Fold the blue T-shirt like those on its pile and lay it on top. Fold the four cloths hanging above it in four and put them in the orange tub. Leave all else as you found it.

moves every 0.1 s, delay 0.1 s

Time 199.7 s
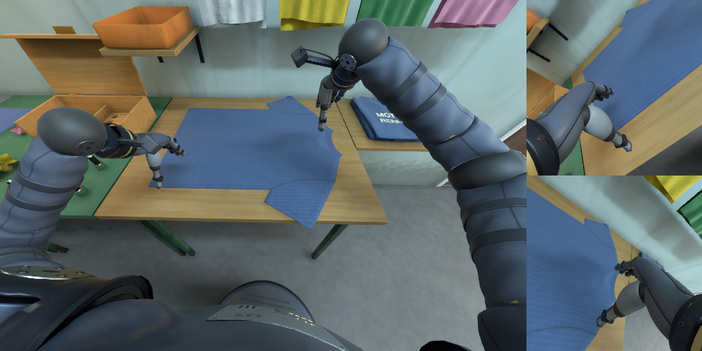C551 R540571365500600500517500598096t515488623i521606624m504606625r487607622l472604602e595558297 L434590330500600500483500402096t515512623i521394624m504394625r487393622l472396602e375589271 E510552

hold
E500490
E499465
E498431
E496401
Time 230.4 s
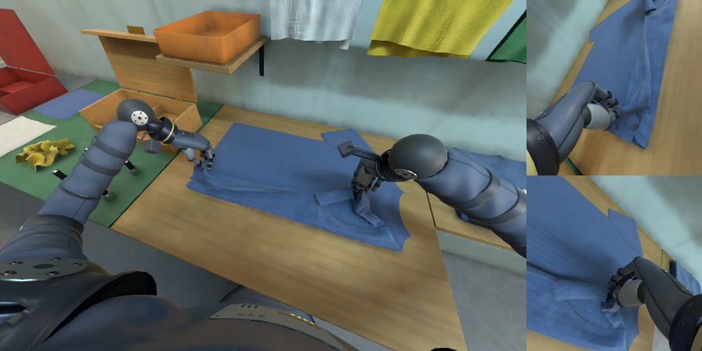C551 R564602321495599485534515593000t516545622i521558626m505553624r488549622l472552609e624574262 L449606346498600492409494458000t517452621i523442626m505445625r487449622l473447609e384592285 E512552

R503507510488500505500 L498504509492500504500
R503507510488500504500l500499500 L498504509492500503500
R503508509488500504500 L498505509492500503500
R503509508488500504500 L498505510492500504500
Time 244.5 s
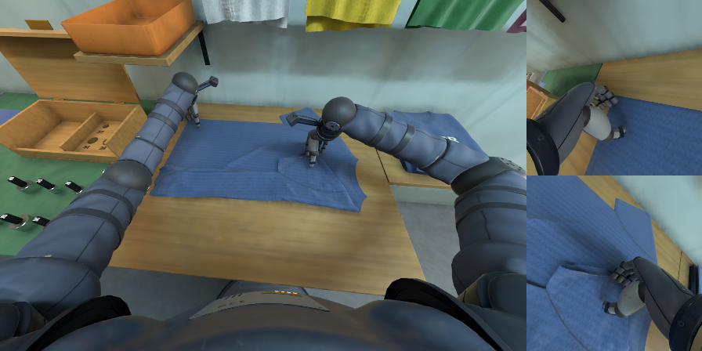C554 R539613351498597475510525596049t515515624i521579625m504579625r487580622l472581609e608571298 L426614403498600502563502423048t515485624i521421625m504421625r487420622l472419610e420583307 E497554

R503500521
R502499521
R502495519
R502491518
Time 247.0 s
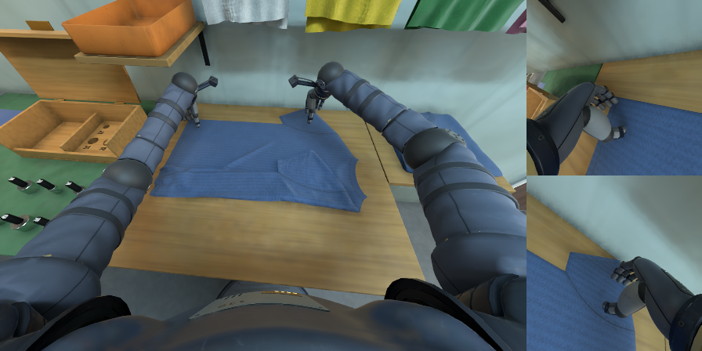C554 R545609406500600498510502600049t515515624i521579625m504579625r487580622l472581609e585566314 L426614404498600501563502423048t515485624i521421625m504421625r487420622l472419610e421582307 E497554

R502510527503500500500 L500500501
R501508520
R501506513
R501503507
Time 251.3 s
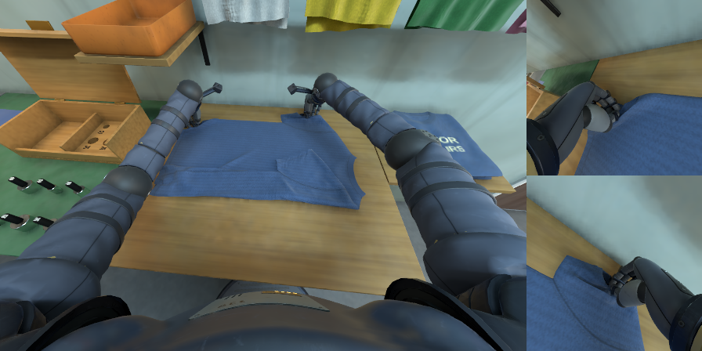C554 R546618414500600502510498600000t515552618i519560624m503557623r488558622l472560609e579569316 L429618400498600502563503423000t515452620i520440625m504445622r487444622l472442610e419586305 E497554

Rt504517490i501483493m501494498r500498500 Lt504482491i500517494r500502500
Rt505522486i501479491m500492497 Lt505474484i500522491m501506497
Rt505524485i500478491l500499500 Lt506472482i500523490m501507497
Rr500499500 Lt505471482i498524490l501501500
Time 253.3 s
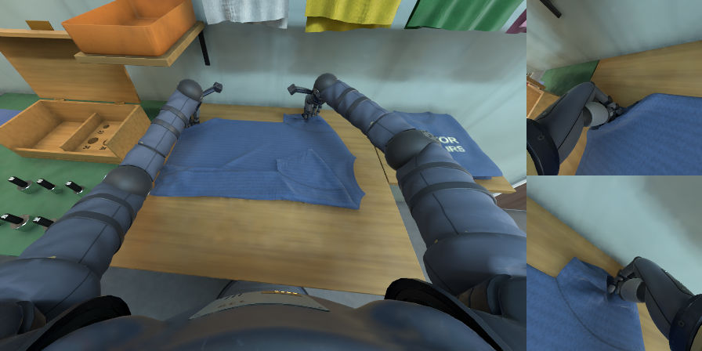C554 R546618414500600502510498600000t513569611i520545620m503550622r488551622l472553609e579569316 L429617400498600502563503422000t513441620i522450625m503453624r487453622l472451609e419585305 E497554

hold
Rt505508494m501494498
Lt507471480
hold
Rm501494497
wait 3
Lm502511494
hold
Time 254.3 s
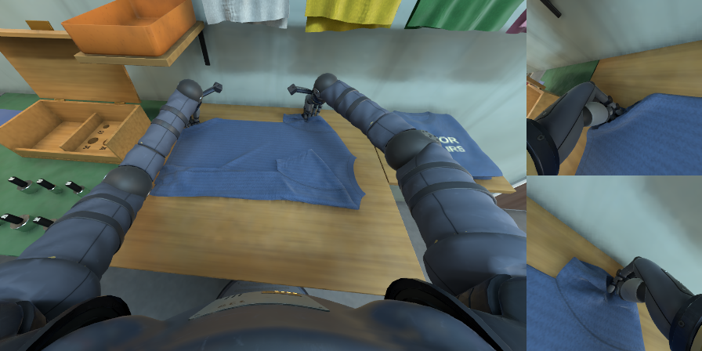C554 R546618414500600502510498600000t514569611i521544620m503550622r488550622l472552609e579569316 L429617400498600502563503422000t513440619i522451625m504454625r487453622l472451609e419586305 E497554

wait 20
R500498500 L500498500t507474483i496523488
R500494500499500500500 L500496500499500499500t506478487i496521490m502509495
R500490500t504499501i499495498m501497499r500502500l500502500 L500492500t505488493i497515493m501505497r500498500l500497501
R500488500499500500500t502481509i500506502m500503501r500505500l500505500 L500490500499500499500t503503500i498507497m501501499r500497500
R500490500t501467513i501514505m500510503r500508500l500509500 L500491500499500499500t503522504i499492500m501488501r500490500l500488501
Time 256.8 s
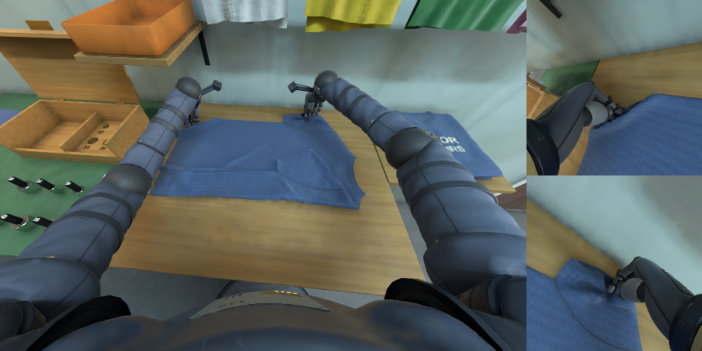C554 R546616414500600501510499600000t514569611i521545621m503550622r488551622l472553609e579568316 L429616400499600501563501422000t512441620i522449626m503454624r487452622l472451609e419585305 E497554

R500493500t501468513i501512504m500507503r500506500l500506500 L500495499t502516505i500499500m501495501r500497500l500497500
R500496500t500465513i500517504m500512503r500509500l501507500 L500497499t502524505i500489501m500489501r500492500l500490500
R500497499t501468514i501513504m500508503r500503500l500502500 L500498499t501520506i500494501m500492502r500497500l501498499
R499497499t500464513i501519504m500513502r500507500l500507500 L500497499t501528506i501487501m499485502r500489500l501493499
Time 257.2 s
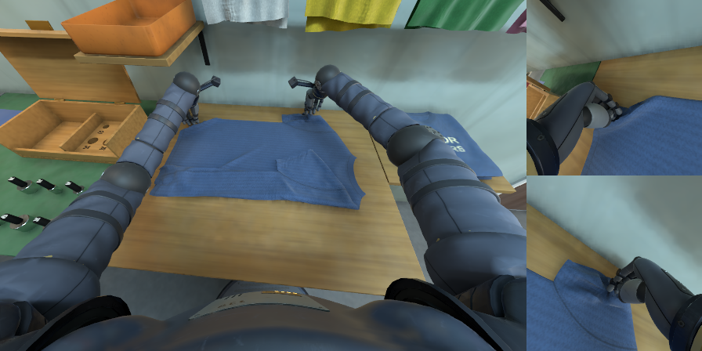C554 R546613414500600500510500600000t513565611i521546621m503552623r488559622l472561609e579566316 L429613400500600500563500422000t514443618i522450625m504452623r487446622l472443610e419583306 E497554

R500498499t501468513i501515505m501507502r500501500l500501500 L500498499t500522506i501491503m500490503r500498500l500499499
R500498499t500463513i501519505m501512502r500507500l500507500 L500498499t500530507i501482504m500487503r500491500l500492500
Rt501467513i501517505m500506501r500499500l500499500 L501498499t499525507i501487505m500489504r500499500l500497500
R500498499t499461514i503526505m500512502r500507500l500508500 L501498499t499533507i502480505m499480505r500491500l500490500
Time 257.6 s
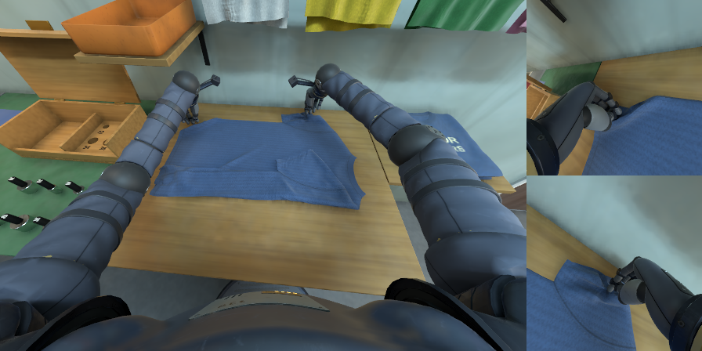C554 R546612413500600500510500600000t513564611i521546620m503557624r488564622l472566609e579566316 L429612400500600500563500422000t514445615i522450623m504450621r487438622l472437609e419583306 E497554

R500498498t499466514i503519505m500506502r500498500l500498500 L501498498t498526507i502485505m499487505r500501500l500499500
Rt498459513i503525504m500513502r500506500l500507500 L501499498t498532506i502482504m499482504r500493500l500493500
R500499498t501486503i499505500m501501500r500499500l500499500 L501500498t500507501i499497500m501498500r500501500l500501500
Rt502488501i498509500m501509500r500508500l501508500 L502499499t501510501i499491500m501491500r500492500l500492500
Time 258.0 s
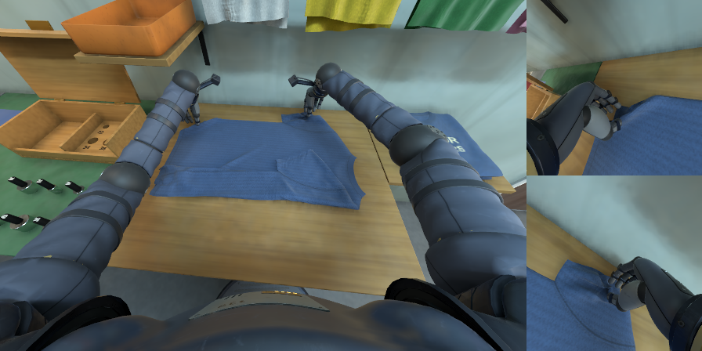C554 R546611413500600500510500600027t512527625i524569625m503568625r487569622l472571610e580566316 L430611399500600500563500422028t512475622i524432628m503432626r487432622l472429609e419584306 E497554

R500500498t502498500i498501500m501501500r500501500l501501500 L502499498t501501501i498498499m501499500r501499500l500499500
R500500498t501491499i499509500m500509500r500509500l500509500 Lt501509501i499491499m500491500r501490500l500491500
Rt501498499i500501500m500502500r500502500l500502499 L501500498t501501501i499498499m500498500r500498500l500498500
R500499499t501494500i499506501m500507500r500507500l500507499 Lt501507501i499493499m500493500r500493500l500493500
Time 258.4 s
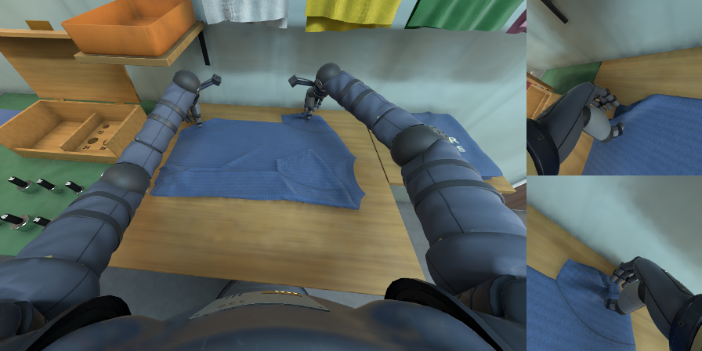C554 R546611412500600500510500600037t514521625i522573625m504572625r487573622l473575610e580566316 L431611398500600500563500422037t513480623i522427627m504428626r488427622l472426609e419584306 E497554

Rt501496500 Lm500496499
R500500499l500504500 Lt501503501i499497499
hold
hold
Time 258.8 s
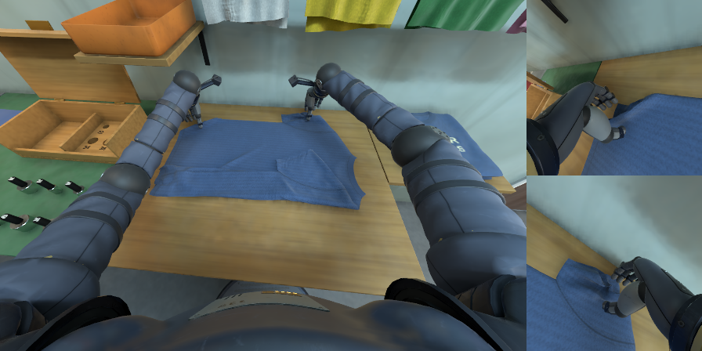C554 R546611412500600500510500600049t515515625i521579626m504579625r487579622l472582609e581566316 L431611398500600500563500422050t514486624i521421626m504421625r488421622l472419609e419584305 E497554

hold
hold
R500501501t500501500l500499500
R500502502t500502500i500499500r500498500l500498500 L500501500t500498500r500502500l500501500
R501504503t501507500i500497500m500498500 L499503501t500494499i500503499m500501500
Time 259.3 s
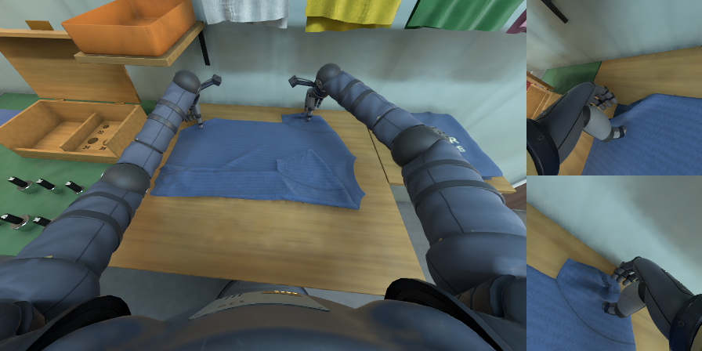C554 R546612412500600500510500600049t515515624i521579626m504579625r487580622l472581609e581566316 L431611398500600500563500422049t515485625i521421626m504421625r488421622l472419609e419584305 E497554

R501505504t500503500m500497500r500497500l500498500 L499505501t500497500i500503500m500503500r500503500l500503500
R501506504t500507499i500496499l500498500 L499505501t500494499i500503500m500502500
R501506503t500499500i500499500m500498500l500498500 L499505501t500500501m500503500
R501507501t500499500r500499500 L499505501t500496500i500502500m500501500
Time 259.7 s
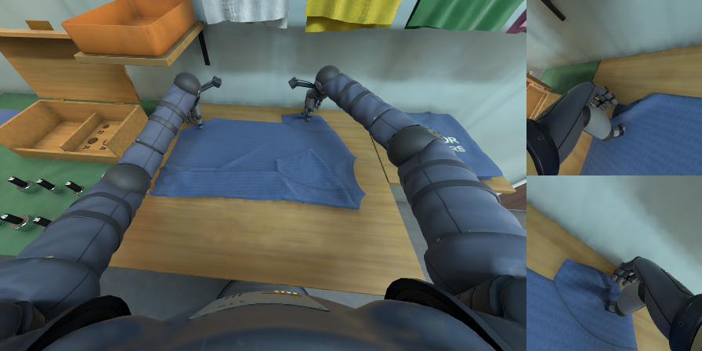C554 R546614414500600500510500600040t515521624i521575625m504576625r487577622l472579609e579567316 L430613399500600500563500422041t515480624i521424625m504423625r488423622l472422609e419584305 E497554

R500507501 L500505500t500502500i501500500m500501500
R500506500 L500504500i501500500
R500505500 L500504500i500499500
R501505500 L500503500
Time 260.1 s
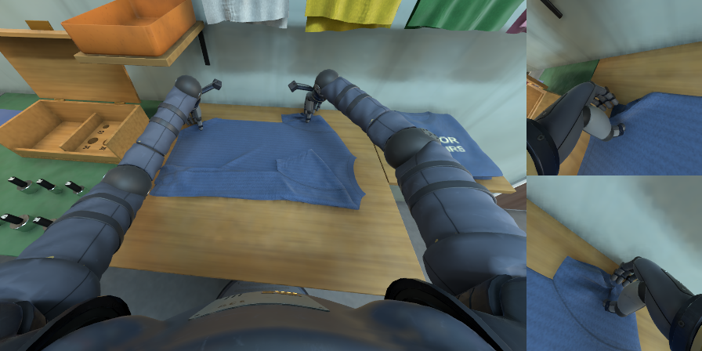C554 R546617414500600500509500600042t515519624i521576626m504576625r487576622l472578609e578568316 L430615399500600500563500422041t515481624i522425625m504424625r488424622l472422609e419585305 E497554

L500502499
R500502500
L499501500
hold
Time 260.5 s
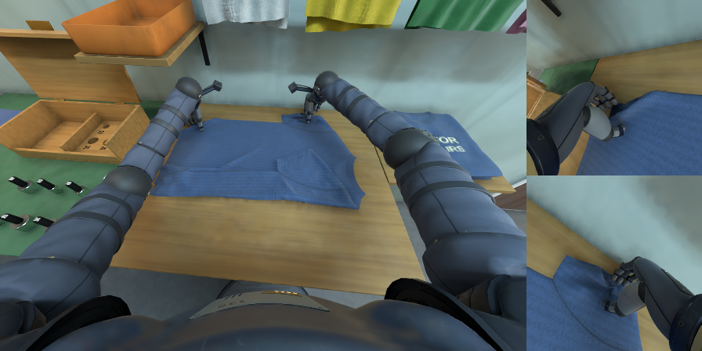C554 R546617414500600500510500600042t515518624i521576626m504575625r487576622l472578609e578568316 L430616399500600500563500422042t515482624i521424625m504424625r488424622l472422609e419586305 E497554

Ri501499500
Rr500497500l500497500 Lt500498500i500502500m500503500r500503499l501503500
Rt500506500i500496500m500499500r500494500l500494500 Lt500496500m500501500r500506499l501506500
Rt501511498i500494499m500497499 Lt500498500i500502500m500502500r500502500l500502500
Rt501515497i499492498m500496499r500496500l500496500 Lt500496500i500503500r500505500l500505500
Rt501513497i500493498m500495499r500497500l500497500 Lt500499500m500503500r500501500l500501500
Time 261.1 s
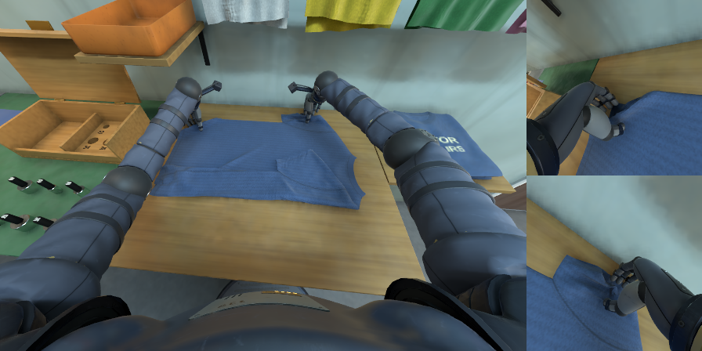C554 R546617414500600500510500600036t515523624i521572625m504574625r487571622l472573609e578568316 L430616399500600500563500422038t515479624i521426625m504426625r488428621l473426609e419586305 E497554

Ri500495499m500496500r500497500l500497500 Lt500497500m500501500r500504500l500504500
Rt500505499i500496500m500496500r500497500l500497500 Li500503500m500502500r500501500l500501500
Rt500503500i500497500m500497500r500497500l500497500 Lt500498500i500502500m501500500r500504500l500503500
Ri500497500m500497500r500497500l500497500 Lt500493499i500505499m500502500l500503500
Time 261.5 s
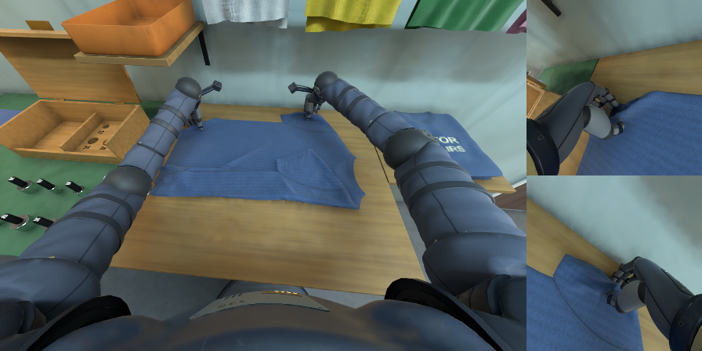C554 R546618414500600500510500600017t516535621i521565624m504569624r487567622l472569609e578568316 L430616399500600500563500422033t515477624i521429625m504428625r488431622l472429609e419586305 E497554

Rt500499501i500499500r500497500l500497500 Lt501487497i500507498m500504499r500503500l500503500
Rt500500501i500499501r500497500l501497500 Lt501487497i500507498r500502500l500503500
Rt499499501m500499501r500497500l501497500 Lt501490497i500505499m500504499r500502500l500503500
Rt500501500i500498500m500498500 Lt500495499i500503500m500503500r500503500
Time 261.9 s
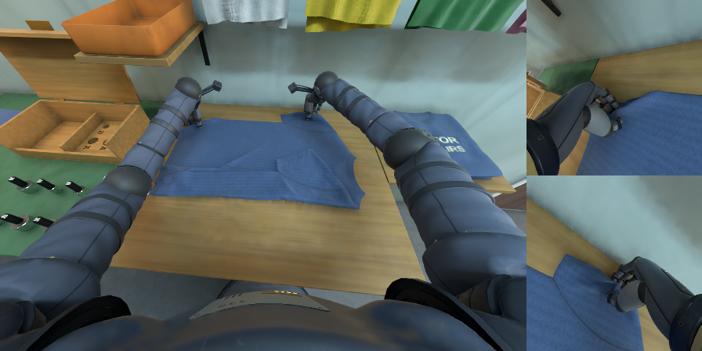C554 R546618414500600500510500600015t516535622i521563624m504566624r487563622l472565609e578568316 L430616399500600500563500422014t516464622i521437623m504432624r488435621l472433609e419586305 E497554

Rt500505499i500496499m500497500r500497500l500498500 Li500503500m500503500l500502500
Rt500506498i500495499m500496499l500498500 Lt500498500r500503500l500502500
Rt500507498 Lt500497500i500503500m500503500l500503500
Ri500496500m500497500r500498500l500498500 Lr500503500
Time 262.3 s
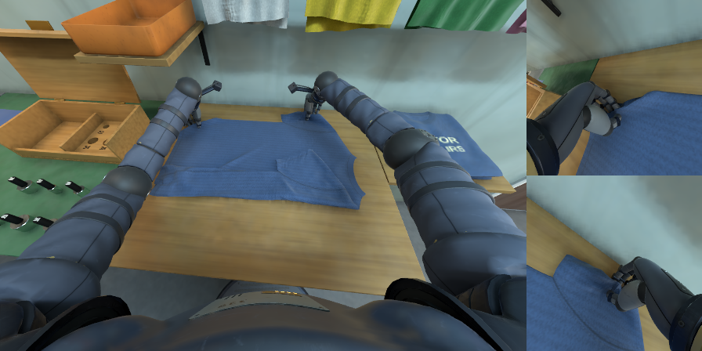C554 R546618414500600500510500600009t516538622i521560624m504563624r487561622l473563609e578568316 L430616399500600500563500422008t516461621i521440623m504435624r488437621l472435609e419586305 E497554

Rt500504499 Lt500497500i500502500m500503500l500502500
Rt500504499i500497499m500498500r500498500l500498500 Lt500497500i500503500m500503500r500503500l500503500
Rt500505499i500497499m500498500r500498500l500498500 Lt500496499
Ri500497499l500498500 Lt500496499i500503500m500503500r500503500l500503500
Ri500496499m500498500 Lt500495499i500504499m500503500r500503500l500503500
Rt500505499r500498500l500498500
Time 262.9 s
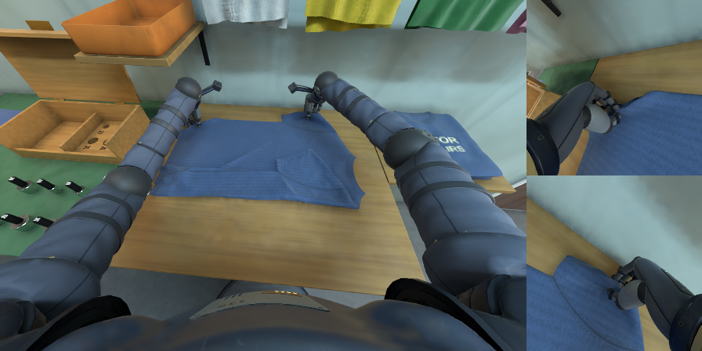C554 R546618414500600500510500600002t516541622i521558624m504560624r487557622l472559609e578568316 L430616399500600500563500422001t516458622i521443624m504440624r488442622l472441609e419586305 E497554

Rm500498499 Lt500495498i499505498m500502499r500502500l501502500
Rt501506498i499495499 Lt500494498m500502500r500502500l501502500
Rm500497500l500499500 Li500506499
Rr500499500 Lm500502500
Rl500499500 Lr500501500l500501500
Rt501507497i500494498r500498500l500499500 Lt501493498i499507498m500503499r500502500l500501500
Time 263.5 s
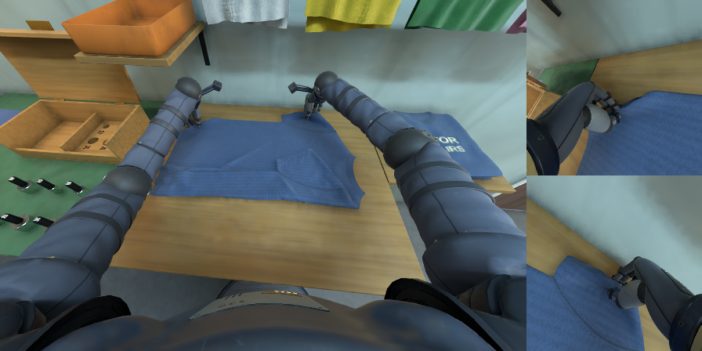C554 R546618414500600500510500600001t516541622i521557625m504558625r487555622l472557609e578568316 L430616399500600500563500422000t516458622i521444625m504443625r488446622l473444609e419586305 E497554

Rt501507498m500498499
Lt500492497l500501500
Lt501491497m500503499r500501500l500501500
Rt501508497m500498499l500499500 Li500507497
Ll500501500
Li500508497
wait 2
R500497498501500500500 L500498500501500500500
R500492497503500499500 L500496499503500499500
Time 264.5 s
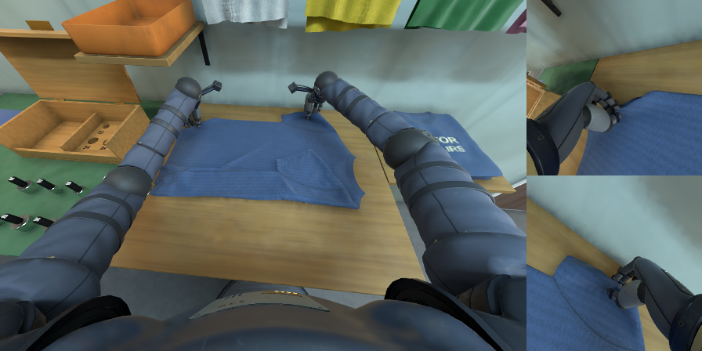C554 R546617414500600501510499600001t516542622i521557625m504557624r487554622l472555609e578568316 L430616399500600501563501422000t516457623i522444625m504443625r488448622l472446609e419586305 E497554

R500484494506500499500 L499493498506500499500
R499476491509500500500 L498489496509500499500
R499472488510500500500e526494491 L497487495511500499500
R499472486510500499500 L496488495511500499500
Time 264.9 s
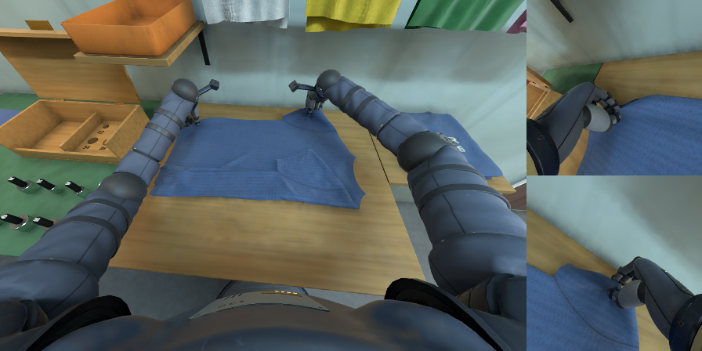C554 R546610411501599511510489599001t516542622i521557625m504557624r487554622l472555609e585568313 L429612398501599511563507423000t516457623i522444625m504443625r488448622l472446609e416588302 E497554

R498474484510500499500 L496490495510500499500
R498477483510500499500 L497490494510500499500
R498478481509500499500 L497491493509499499500
R498478479508500499500 L497492492508500499500
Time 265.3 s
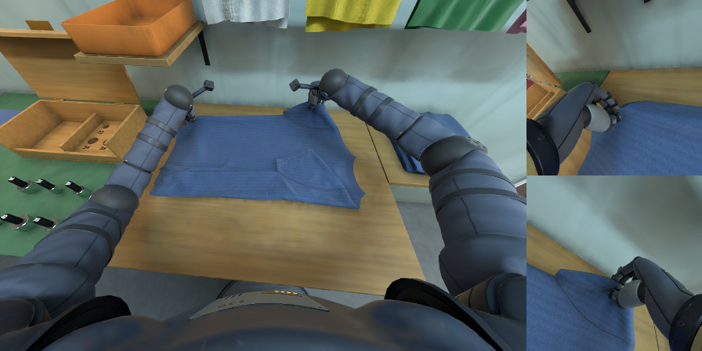C554 R545597404503596528509472596001t516542622i521557625m504557624r487554622l472555609e597567308 L428607396503596527564519425000t516457623i522444625m504443625r488448622l472446609e409594295 E497554

R498480478508500500500 L496492492507500499500
R498481477507500500500 L496493492507500499500e488505489
R498483476506500499500 L496494491507500500500e488505488
R497485475506500499500 L497495490506500500500e489505488
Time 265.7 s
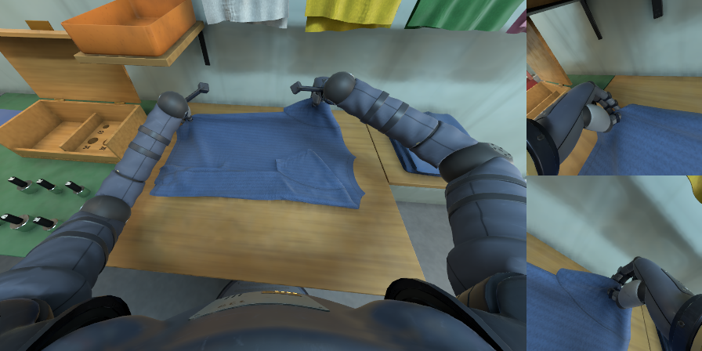C554 R545589394504592538509462592000t516542622i521557625m504557624r487554622l472555609e603566303 L426604393504593538564527428000t516457623i522444625m504443625r488448622l472446609e404597290 E497554

R497487474506500499500 L497495490506500499500
R498489473505500499500 L497496490506500499500
R498492472505500500500 L496497489506500499500
R497496471504500500500e511500490 L497498489505500500500
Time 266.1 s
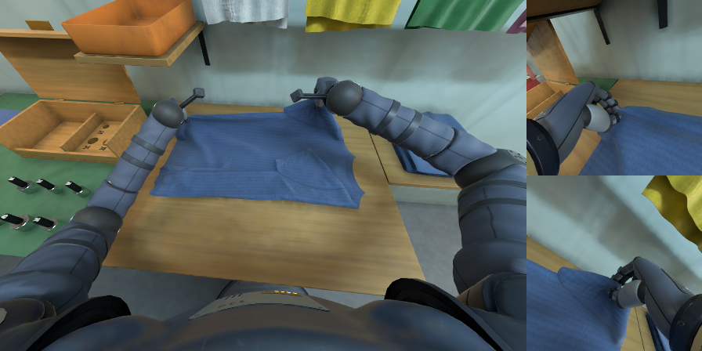C554 R544584384505589545509454589000t516542622i521557625m504557624r487554622l472555609e607567300 L425602389505589545564532430000t516457623i522444625m504443625r488448622l472446609e401599286 E497554

R497500470504500499500e509500491 L497500489505500500500
R497502471503500499500 L497502489505500499500
R497505471503500500500 L497502489504500499500
R498507471503500500500 L498502490503500500500
